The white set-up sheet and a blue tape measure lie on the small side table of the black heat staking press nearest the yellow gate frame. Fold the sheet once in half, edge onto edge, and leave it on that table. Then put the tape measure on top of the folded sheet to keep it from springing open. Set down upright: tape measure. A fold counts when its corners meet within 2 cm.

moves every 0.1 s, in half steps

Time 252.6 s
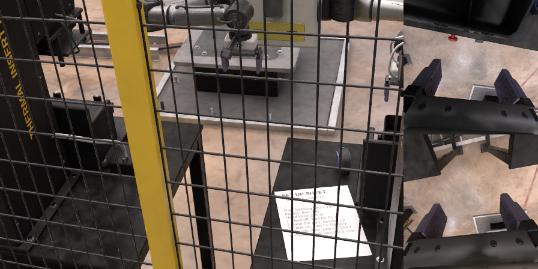C535 R508737665500600500404500527094e436702702 L627756634500600500404500527094e680722694

hold
B503500504
B511500515
B522500529
B532499544
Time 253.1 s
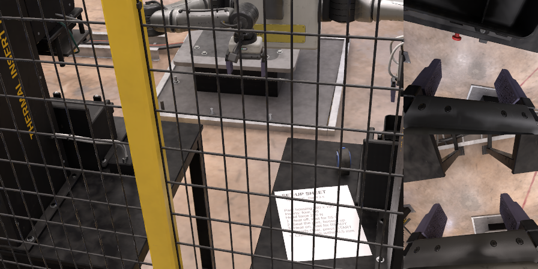C535 R511738660500600500403500523094e437702693 L631756634500600500403500523094e682722696

B541498555
B549496565
B554493571
B555490573
B553488573
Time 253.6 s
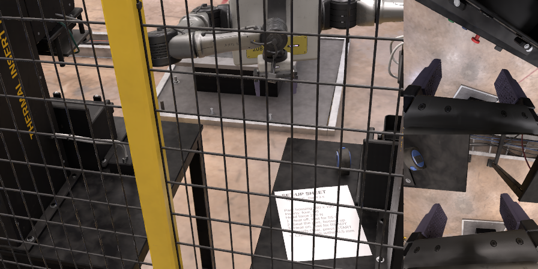C535 R533737626500600500400500496094e451702644 L655755632500600500400500496094e688722705

B550486570
B544484563
B536484553
B527487541
B518492527
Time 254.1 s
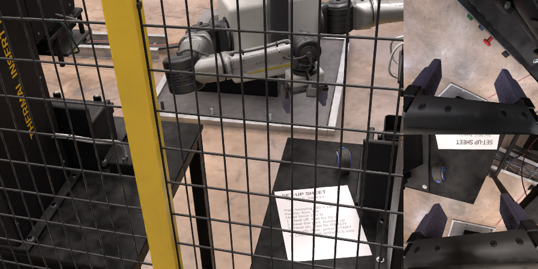C535 R549737606500600500403500476094e467702605 L668756637500600500403500476094e686722716

B508496513
hold
hold
hold
hold
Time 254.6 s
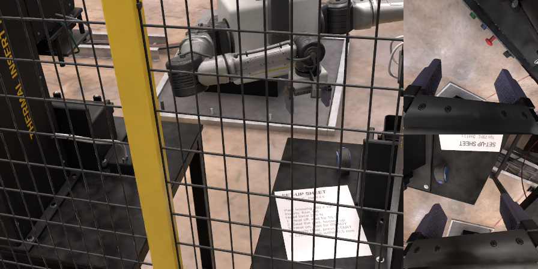C535 R550737606500600500403500475094e469702601 L669755638500600500403500475094e685722717

hold
hold
hold
hold
R501516480500484500495
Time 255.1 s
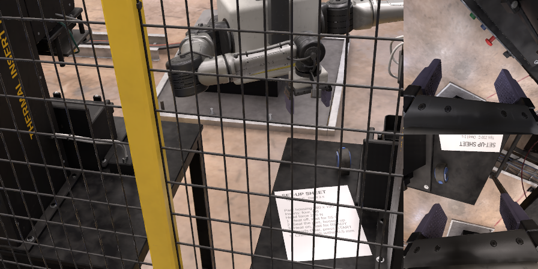C535 R550738605500600500403500474094e469702601 L669755638500600500403500475094e685722717

R502534459500468500488
R502550441500454500500
R502556431500446500487
R504560427500442500500
R504560427500442500496
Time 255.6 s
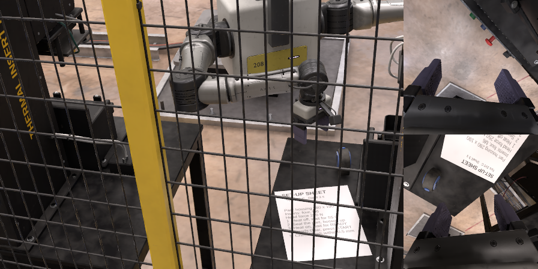C535 R551752588500600501425500434072e470713599 L669756638500600500403500475094e685722717

R503562425498442500500
R503562425498442500500e518532495
R504560427500442498500e518526497
R504560427500440498500
R504560427498440500500
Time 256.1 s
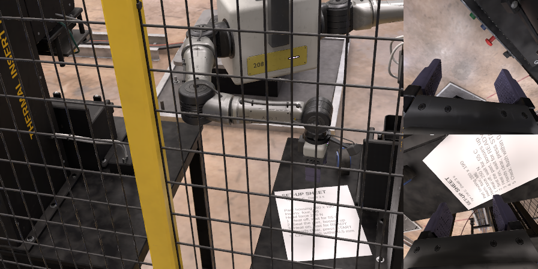C535 R552768568500600501470501404072e475722598 L669756638500600500403500475094e685722717

R504558429498444500500
R503550437498452500500
R503538451498462500500
R502520473498478498500
hold
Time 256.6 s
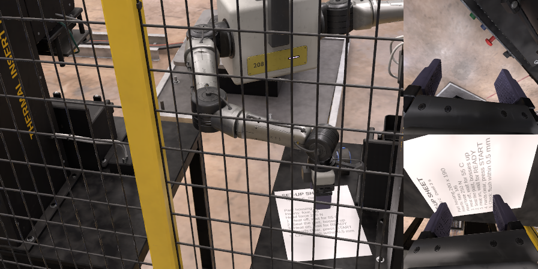C535 R552778556500600500504500400072e482729598 L669755638500600500403500475094e685722717

hold
R500500500
R500504500
R502520500
R502540500
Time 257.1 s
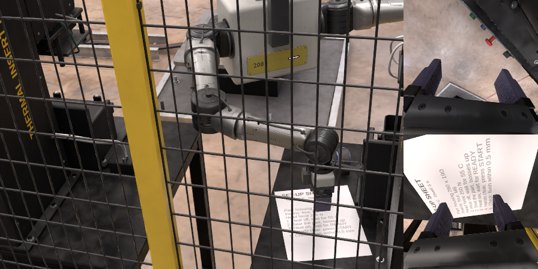C535 R552781556500600500503500400072e482730598 L669756638500600500403500475094e685722717

R504566499
R504580499e514538502
R502574500e514532502
R500554500
R500534498500500500500
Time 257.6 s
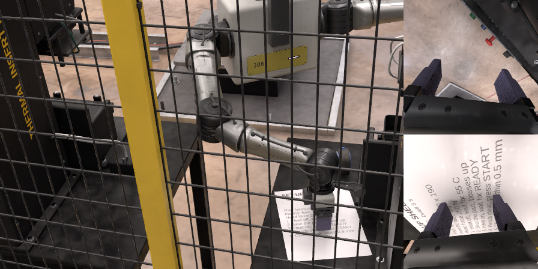C535 R553798556500600500503500400072e485738599 L669755638500600500403500475094e685722717

R500518500
R500506500
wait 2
R500502500500500500495
R500504500500500500490
R500504500500500500490
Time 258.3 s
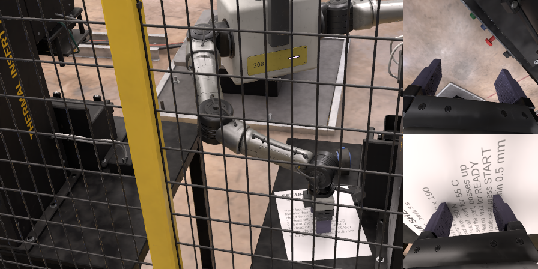C535 R553799556500600500503500400068e485739599 L669756638500600500403500475094e685722717

R500504500500500500490
R500504502500500500490
R500504502500500500490
R500504502500500500490
R500504500500500500490
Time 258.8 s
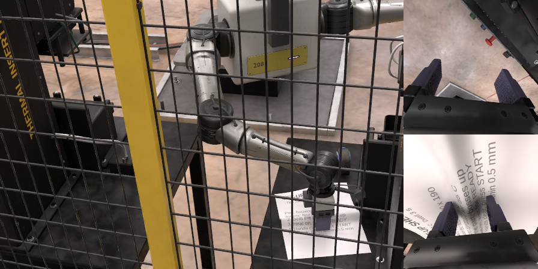C535 R553799556500600500504500400052e485739599 L669756638500600500403500475094e685722717

R500504500500500500490
R500504502500500500490
R498504502500500500490
R498504502500500500490
R500504500500500500490
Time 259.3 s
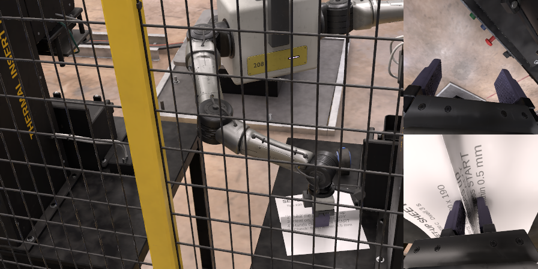C535 R553799556500600500504500400023e485739599 L669756638500600500403500475094e685722717

R500504500500500500490
R500504502500500500490
R500504502500500500493
R500504502500500500494
hold
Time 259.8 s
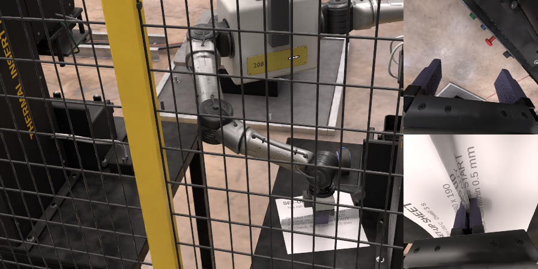C535 R553799556500600500504500400003e485739599 L669756638500600500403500475094e685722717

R498504500500500500495
hold
hold
R500500500498502500500
R498486500490504501500
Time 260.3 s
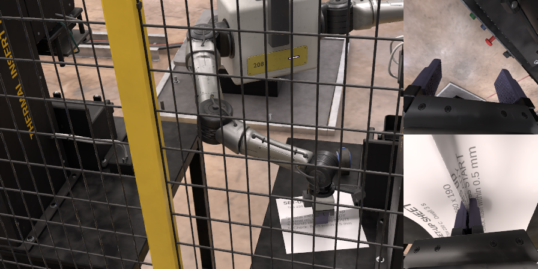C535 R553799556500600499503499400002e485739599 L669756638500600500403500475094e685722717

R496464501480506501500
R493438497466510501500
R491424495456514500500
R489430493450514501500
R487444494450514505500e479450497
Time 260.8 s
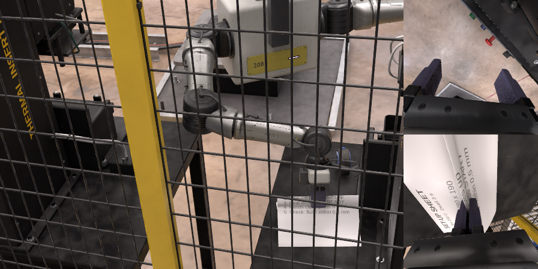C535 R551783555497593463493463408002e476729598 L669756638500600500403500475094e685722717

R487456494450514507500
R485464492451514509500
R482470490449514509500
R483470492449514509500
R483468492451514509500
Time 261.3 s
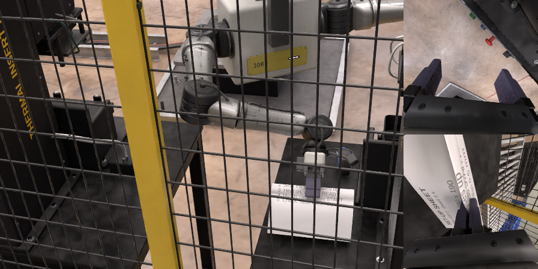C535 R546774553483566427487425436002e476722598 L669756638500600500403500475094e685722717

R483470494453512509500
R485476496461510508500
R490484497473508506500
R495492497486504504500
hold
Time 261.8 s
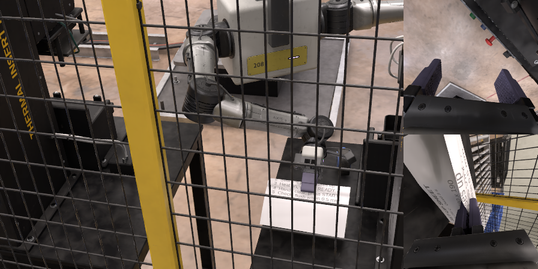C535 R544769552475544414488410458002e478721598 L669756638500600500403500475094e685722717

R500498500
hold
hold
hold
hold
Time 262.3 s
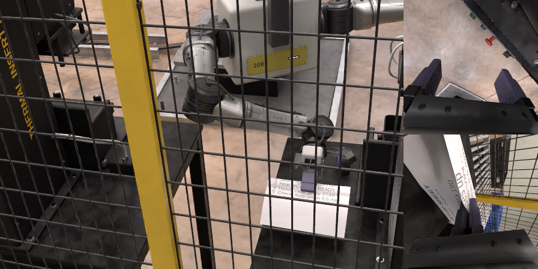C535 R544769552475544414488410458002e478721598 L669756638500600500403500475094e685722717

hold
hold
hold
R501518508502500500500
R505538518504500497500e508518499
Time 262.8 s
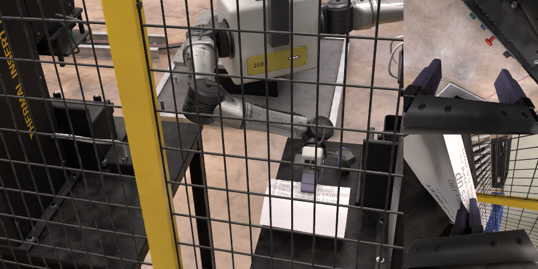C535 R544770552475545414488410457002e479721598 L669756638500600500403500475094e685722717

R508556529506500497500e514526500 Le500498500
R511564535510500497500
R512568539514500498500
R512560539518500495500
R512558539521500493500
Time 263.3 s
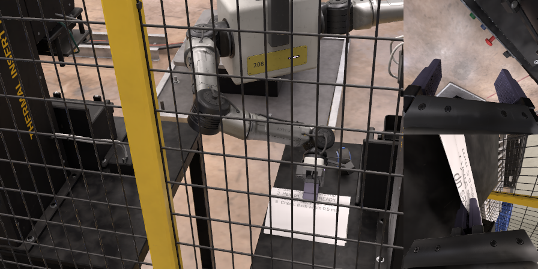C535 R547788562477556420484417447002e481730598 L669755638500600500403500475094e685722717

R512552539523500493500
R508540531520500495500e502518502
R507530523516500496517
R504516512
hold
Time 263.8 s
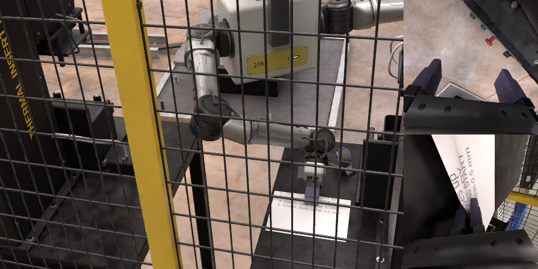C535 R548796569479566428481425436009e482736599 L669756638500600500403500475094e685722717

hold
hold
hold
hold
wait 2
R504488516502500500509
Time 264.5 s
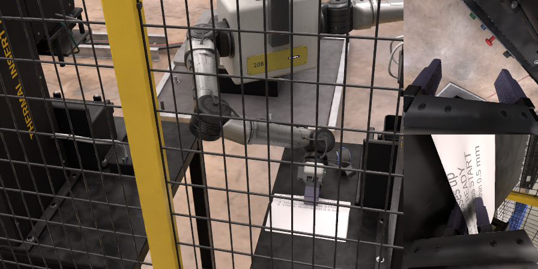C535 R548796569479567428481425436019e482736599 L669756638500600500403500475094e685722717

R511476533502500500521
R521466546505492503500
R525458551509482507527
R529456544516468510500
R530458538520456513518
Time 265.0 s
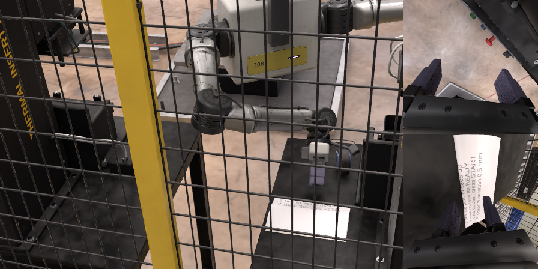C535 R554786581488572432497431428047e483730598 L669756638500600500403500475094e685722717

R531458534523450517500e496450499 Le500502500
R533460534525448517506e498448500
R533464534525450517500e496458501
R531468534525450517505
R531472534525450517500
